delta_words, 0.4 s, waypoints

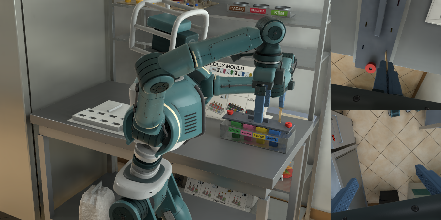R 260 438 1136, 0 100 0, 33 0 94, 110. L 539 738 1984, 0 100 0, 49 0 87, 1. Base. Camera 930, 1 36 93, 100 -2 0

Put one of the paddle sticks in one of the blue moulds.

R right 0 L down 48 away 1 close 1
